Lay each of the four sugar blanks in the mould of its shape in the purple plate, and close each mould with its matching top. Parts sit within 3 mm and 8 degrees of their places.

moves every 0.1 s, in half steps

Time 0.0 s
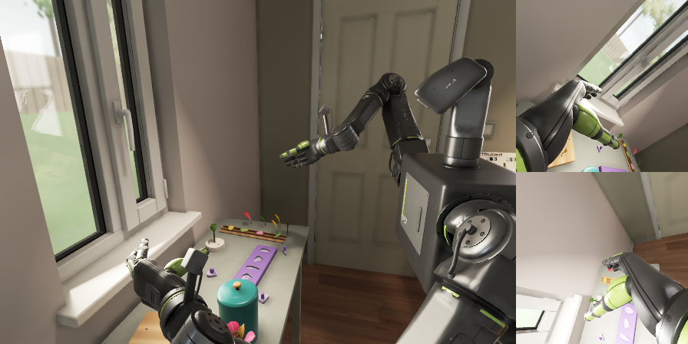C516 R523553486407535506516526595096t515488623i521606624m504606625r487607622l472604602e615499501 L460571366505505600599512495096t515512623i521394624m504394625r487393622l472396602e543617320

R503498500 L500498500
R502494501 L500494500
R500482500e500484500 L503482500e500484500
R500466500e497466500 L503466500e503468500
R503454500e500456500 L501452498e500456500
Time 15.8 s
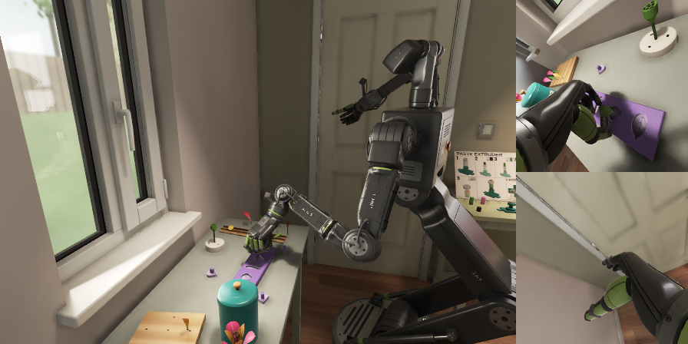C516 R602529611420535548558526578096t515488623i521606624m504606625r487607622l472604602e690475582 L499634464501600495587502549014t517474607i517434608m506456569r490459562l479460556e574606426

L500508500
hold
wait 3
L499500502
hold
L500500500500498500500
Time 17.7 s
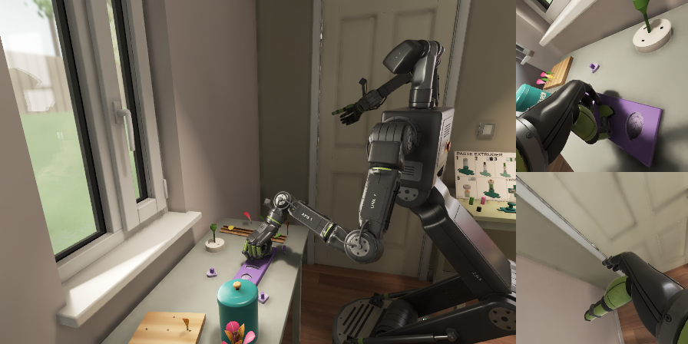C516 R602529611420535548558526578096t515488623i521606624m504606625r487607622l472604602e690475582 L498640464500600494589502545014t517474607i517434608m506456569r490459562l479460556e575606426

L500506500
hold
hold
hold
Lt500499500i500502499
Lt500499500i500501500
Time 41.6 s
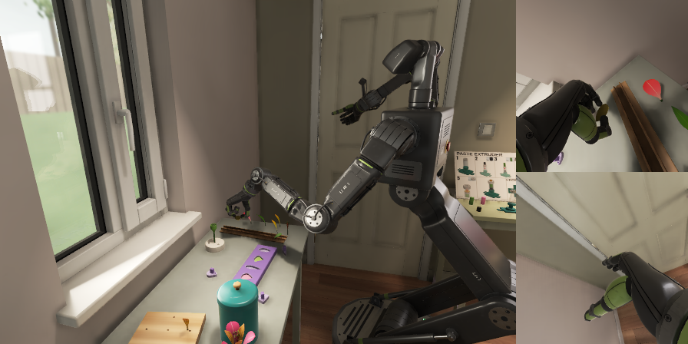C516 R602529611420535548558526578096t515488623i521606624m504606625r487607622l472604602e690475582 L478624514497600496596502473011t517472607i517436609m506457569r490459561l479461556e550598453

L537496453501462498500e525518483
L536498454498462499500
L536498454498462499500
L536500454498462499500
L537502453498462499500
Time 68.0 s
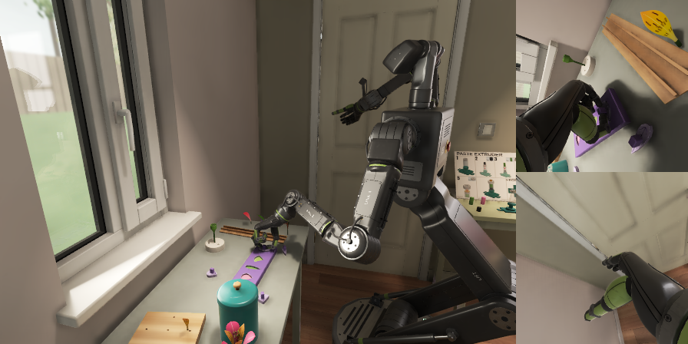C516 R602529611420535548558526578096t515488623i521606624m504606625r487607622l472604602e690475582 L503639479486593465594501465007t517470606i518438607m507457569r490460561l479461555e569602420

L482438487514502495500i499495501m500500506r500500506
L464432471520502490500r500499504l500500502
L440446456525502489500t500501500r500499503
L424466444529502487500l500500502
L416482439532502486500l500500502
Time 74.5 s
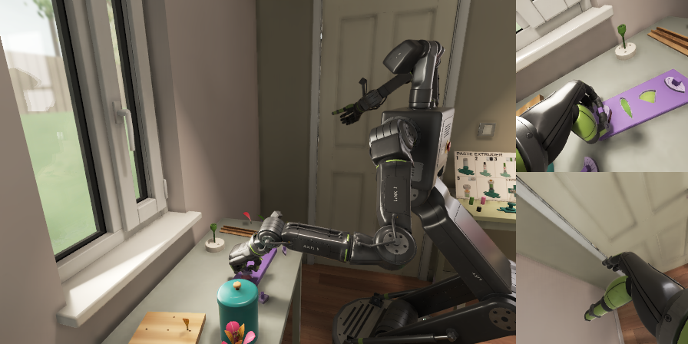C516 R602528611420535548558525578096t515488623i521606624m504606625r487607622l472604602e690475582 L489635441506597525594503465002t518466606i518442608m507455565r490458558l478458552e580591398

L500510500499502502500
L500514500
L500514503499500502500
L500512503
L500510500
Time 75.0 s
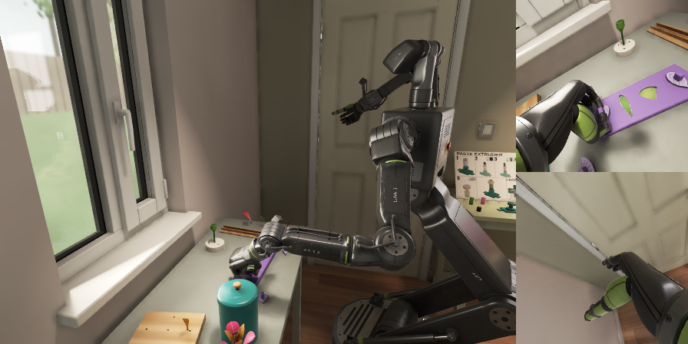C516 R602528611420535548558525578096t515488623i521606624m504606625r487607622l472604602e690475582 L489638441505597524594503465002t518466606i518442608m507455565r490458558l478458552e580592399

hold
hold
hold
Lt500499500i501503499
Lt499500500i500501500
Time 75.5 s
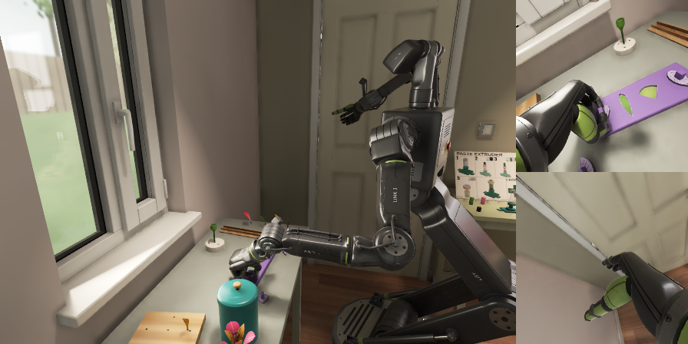C516 R602528611420535548558525578096t515488623i521606624m504606625r487607622l472604602e690475582 L489639441505597524594503465002t518467606i519442608m507455565r490458558l478458552e581592399

Lt500502501i500498500
Lt500504500i499496499
Lt500506499i499493499m500501502r500500502l500501501
Lt500503500m500501505r500501504l500502503
Li500497500m500501507r500501504l500501502
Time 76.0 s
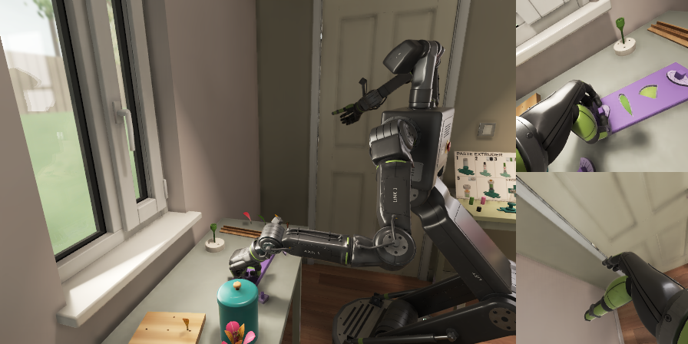C516 R602528611420535548558525578096t515488623i521606624m504606625r487607622l472604602e690475582 L489639441505597524594503465011t518472607i518435608m507457568r490459561l478460554e581592399

Lt500499500m500500506r499500503l501501505
Lm500500504r499500503
Lr500500502l500501504
Lr500500502l500500502
Lm500500501
Lr500501501
L502494501t500502500i500498500r500501501
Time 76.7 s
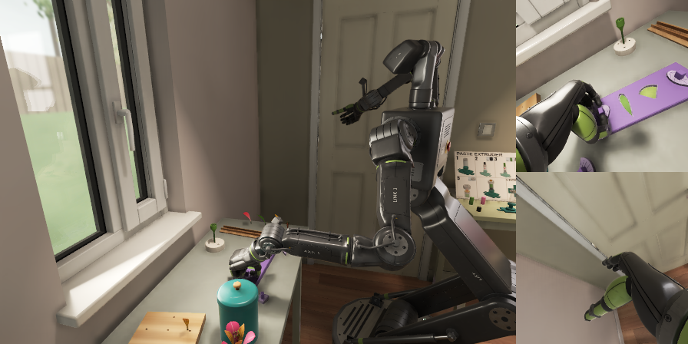C516 R602528611420535548558525578096t515488623i521606624m504606625r487607622l472604602e690475582 L489639441505597524594503465010t518471606i518435608m507457574r490459565l479461559e581592399

L502486501
L501468498498506503500
L504446495495516511500
L508434489494526515500
L513434482493530517500
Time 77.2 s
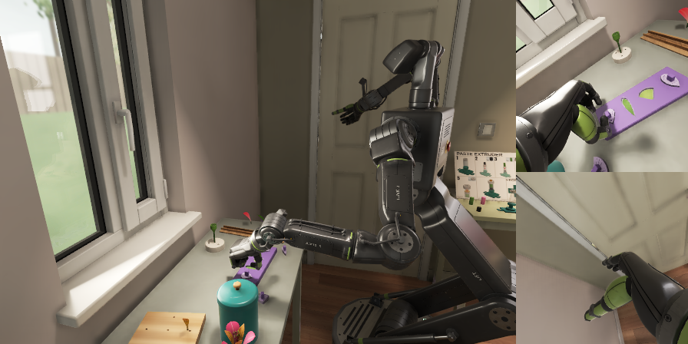C516 R602528611420535548558525578096t515488623i521606624m504606625r487607622l472604602e690475582 L490629439501598520589508454013t518473606i518433608m507457574r490460566l479461559e581588394

L516440475491530518500
L518448469491532518500
L520456465490532517500
L520458465488532516500
L522460464488532516500
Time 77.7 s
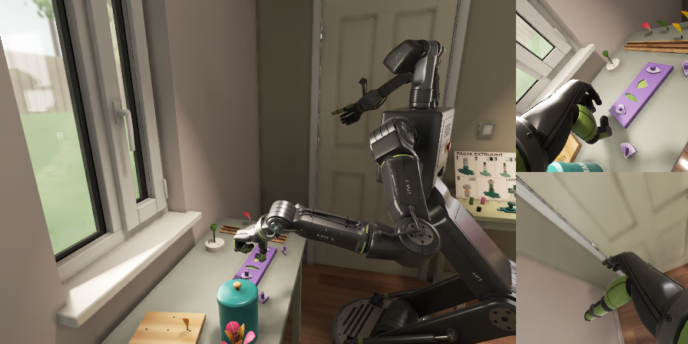C516 R602528611420535548558525578096t515488623i521606624m504606625r487607622l472604602e690475582 L494615430489599512569517429013t518473606i518433608m507457574r490460566l479461559e586581387

L520462463485532517500
L522478464485532517500
L519504467485532514500
L516532475485530514500
L511550485483530513500
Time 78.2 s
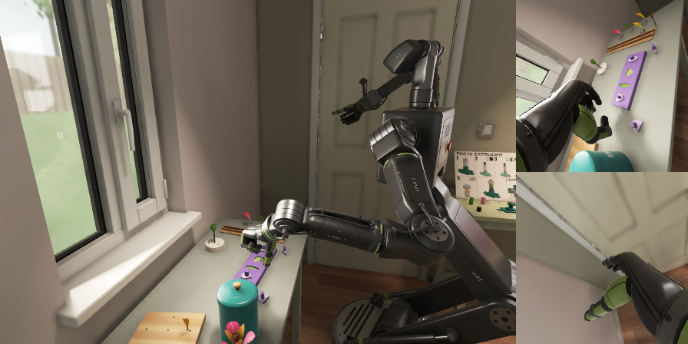C516 R602528611420535548558525578096t515488623i521606624m504606625r487607622l472604602e690475582 L499613420476597504542514410013t518473606i518433608m507457574r490460566l479461559e591579385

L505560494483530513500
L504564498483530513500
L504562501482526511500
L503556500484522508500
L502542501491514506500
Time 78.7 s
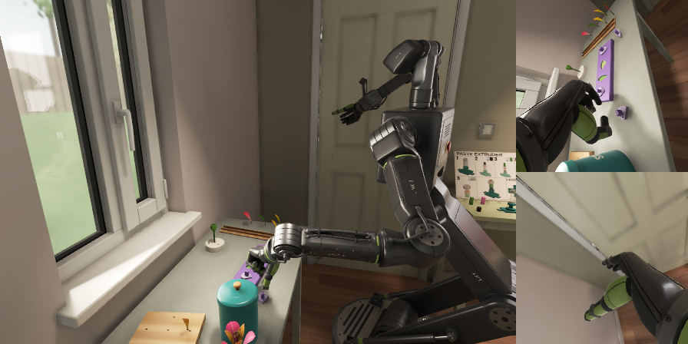C516 R602528611420535548558525578096t515488623i521606624m504606625r487607622l472604602e690475582 L500630419466594497516502401013t518473606i518433608m507457574r490460566l479461559e590582388

L499528502
L500516503
hold
hold
hold
hold
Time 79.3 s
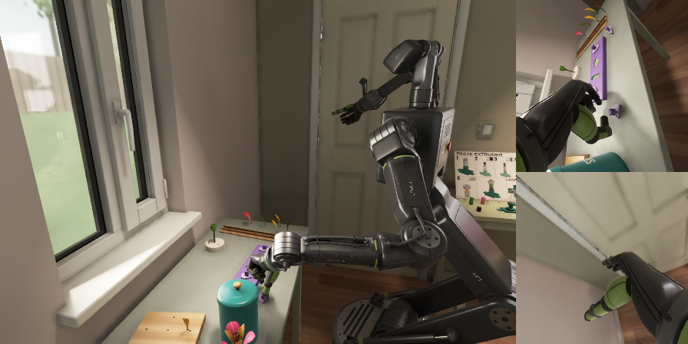C516 R602528611420535548558525578096t515488623i521606624m504606625r487607622l472604602e690475582 L500635419465594496514501401013t518473606i518433608m507457574r490460566l479461559e590583389

L499506502
L499512502
L499518502
L499522502
L499522502500502500500
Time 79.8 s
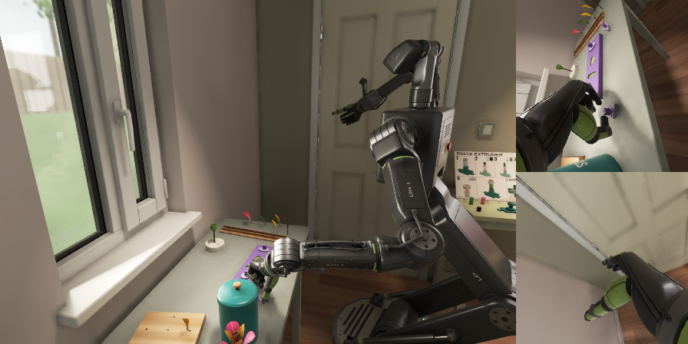C516 R602528611420535548558525578096t515488623i521606624m504606625r487607622l472604602e690475582 L500639419465594496514501401013t518473606i518433608m507457574r490460566l479461559e590585390

L500518500
L502510501
L500504503
hold
hold
Lt500495500i500505500
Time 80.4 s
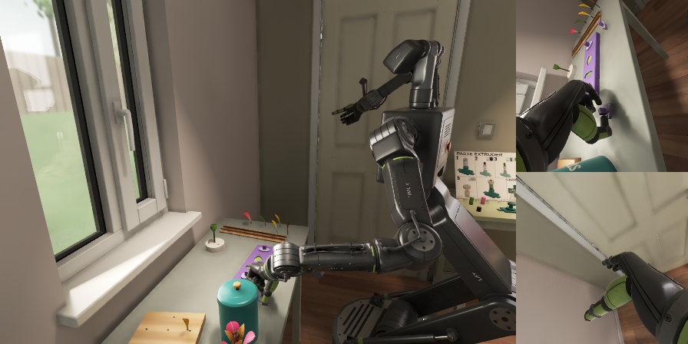C516 R602528611420535548558525578096t515488623i521606624m504606625r487607622l472604602e690475582 L500642419465594496513501401013t518473606i518433608m507457574r490460566l479461559e589586391

hold
Li500505500
Lt500498500i501505500
Li501505500
Lt500498500i501505500
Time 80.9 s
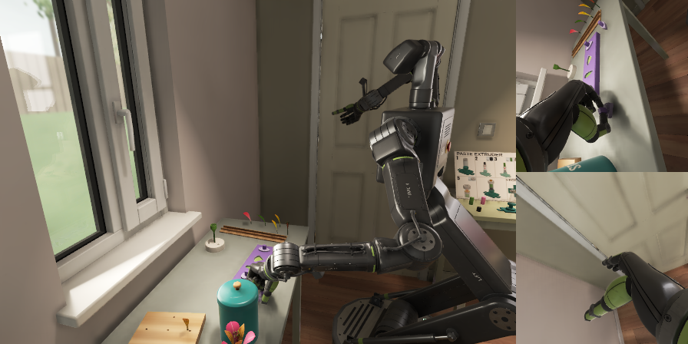C516 R602528611420535548558525578096t515488623i521606624m504606625r487607622l472604602e690475582 L500642419465594496513501401003t518468606i519442608m507457574r490460566l479461559e589586391

Lt500497500i500503500
L500500500t500500499i500501499
Lt500498498i500503498m500500497r500500497l500500498
Ll501500497
Lt501496499i501504499m500500497r500500497
L500498503i501504498m500500497r500500497l501499498
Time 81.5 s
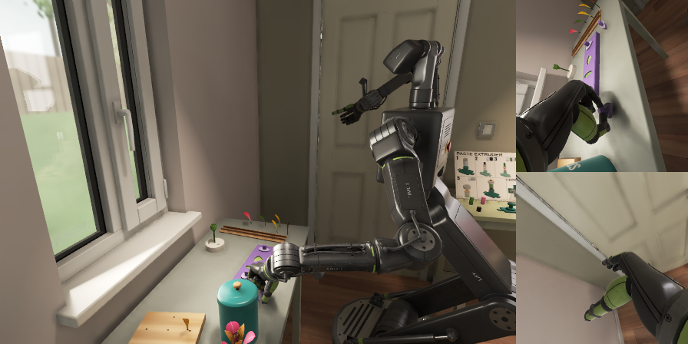C516 R602528611420535548558525578096t515488623i521606624m504606625r487607622l472604602e690475582 L500642419465594496513501401002t518466606i518443608m507457571r490460563l479461557e589586391

Lt500497499m500500497l500500498
Lm500500497r500500497l500500498
hold
Lm500500497r500499498l500499498
L499494502
L500486503500498500500
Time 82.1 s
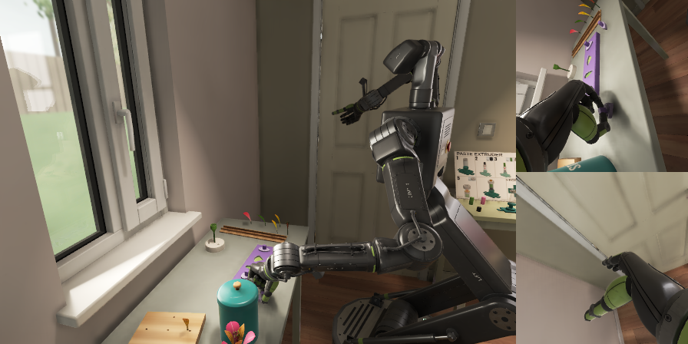C516 R602528611420535548558525578096t515488623i521606624m504606625r487607622l472604602e690475582 L500641419465594496513501401002t518466606i519443608m507457566r490459559l478460553e590586391

L499466504500492500500m500499499r500499499l500499499
L499448512500484497500
L498442523501474496500
L497444535502468497500
L497456548502466497500
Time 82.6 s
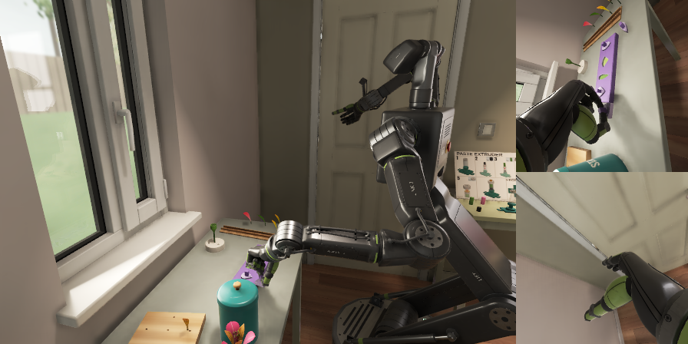C516 R602528611420535548558525578096t515488623i521606624m504606625r487607622l472604602e690475582 L500629423468594491531501405002t518466606i519443608m507456565r490459558l478459552e592583388

L497470555501464496500
L496484559501464496500
L495492561501466498500
L496496559500466500500
L496496559500464500500
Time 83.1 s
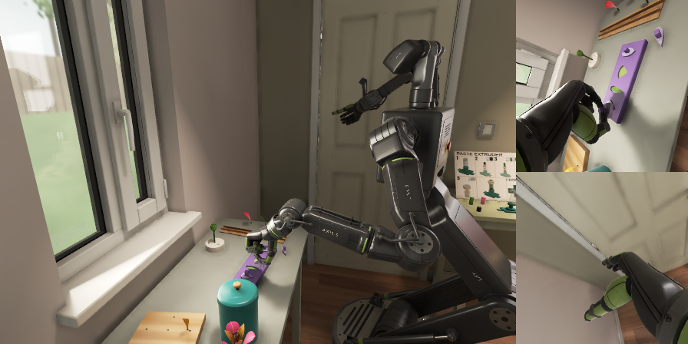C516 R602528611420535548558525578096t515488623i521606624m504606625r487607622l472604602e690475582 L499625438475595482560501420002t518466606i519443608m507456565r490459558l478459552e590589394

L496498559498464499500
L495498561497466500500
L495502561499466502500
L495506561498464503500
L495512561496466502500
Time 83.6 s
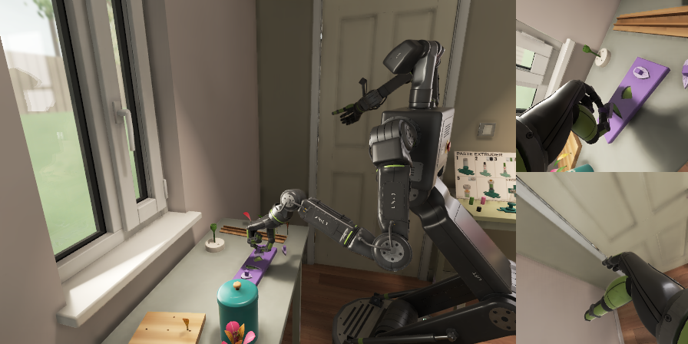C516 R602529611420535548558525578096t515488623i521606624m504606625r487607622l472604602e690475582 L498626454482595474584501445002t518466606i519443608m507456565r490459558l478459552e584602410

L496520556496468502500
L497532545496472505500
L498536530498480503500
L498530516499490502500
L499520504
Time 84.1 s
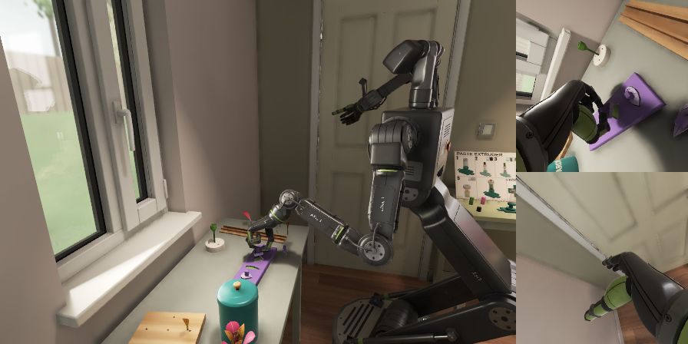C516 R602529611420535548558526578096t515488623i521606624m504606625r487607622l472604602e690475582 L498633465487594468593501464002t518466606i519443608m507456565r490459558l478459552e584609426

L501510498
hold
hold
L500498500
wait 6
L500504497498500503500
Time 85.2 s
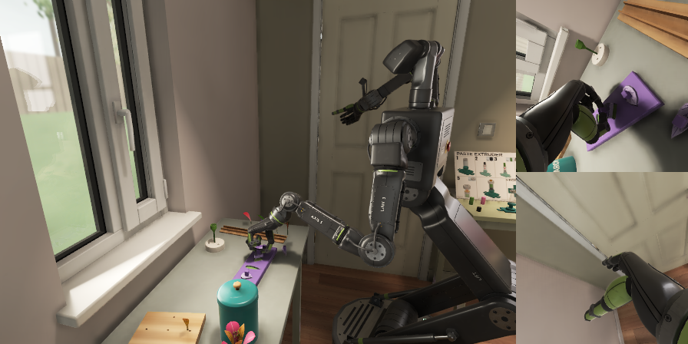C516 R602529611420535548558526578096t515488623i521606624m504606625r487607622l472604602e690475582 L498635465486594468594501465002t518466606i519443608m507456565r490459558l478459552e584609426

L500508497497502508500
L501514498
L501514498499500504500
L500512500
L500508500
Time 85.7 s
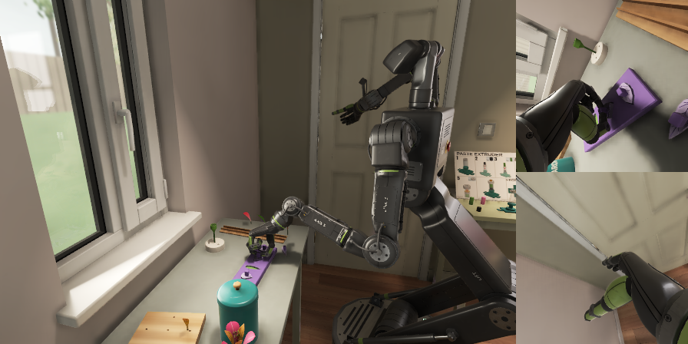C516 R602529611420535548558526578096t515488623i521606624m504606625r487607622l472604602e690475582 L498639464482592466593505464002t518466606i519443608m507456565r490459558l478459552e587609425

L500504500
hold
hold
Lt500498499i500503498r500499499
Lt500499500i500501500r500499500
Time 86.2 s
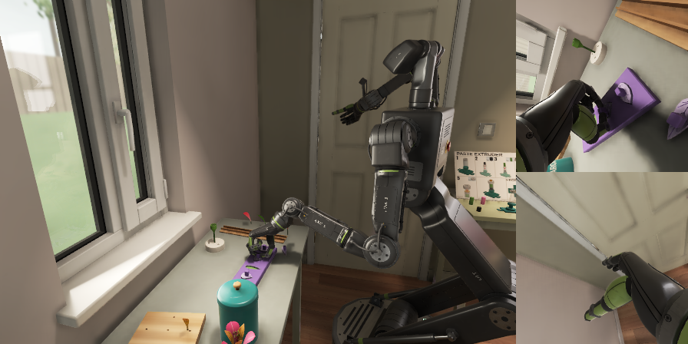C516 R602529611420535548558526578096t515488623i521606624m504606625r487607622l472604602e690475582 L498639464482592466593505464002t518466606i519442608m507456565r490458558l478459552e588609425

Lt500501500i500499500r500501500
Lt500504501i500497500r500501500
Lt500506501i500495500
L498500499i500496500
Lt500501500i499496500m500501504r500500502l501502502
